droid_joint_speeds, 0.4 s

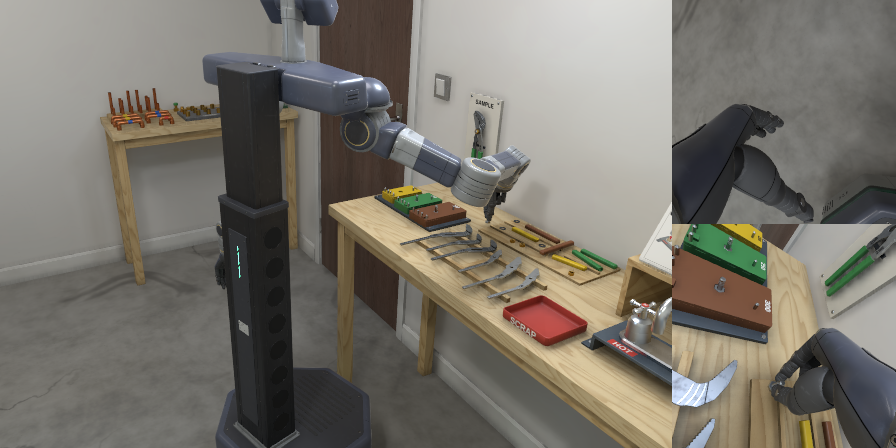R joints 70 73 -94 78 101 -56 -50, 514 -320 906, 0 0 -100, 65 76 0, 0, tips 15 38 124, 16 55 126, 7 44 65, -9 41 57, -21 41 52. L joints 90 11 -5 32 2 -35 -7, 107 468 496, -9 -47 -88, -15 -87 48, 96, tips 15 12 123, 21 -106 124, 4 -106 125, -13 -107 122, -28 -104 102. Torso joints 615. Base. Camera -947 -1185 1612, 63 66 -41, 72 -69 0

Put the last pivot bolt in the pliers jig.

[-0.18, 0.22, -0.05, 0.47, -0.24, 0.21, 0.85, 1.00, 0.000, 0.000, 0.000, 0.000, 0.000, 0.000, 0.000, 0.003, -0.003, -0.001, 0.006, -0.003, -0.001, 0.002, -0.002, 0.00, 0.00, 0.00, -0.01, 0.00, 0.01, 0.00, 0.00, 0.000, 0.000, 0.000, 0.000, 0.000, 0.000, 0.000, 0.000, 0.000, 0.000, 0.000, 0.000, 0.000, 0.000, 0.000, 0.002, 0.000, 0.000, 0.000]
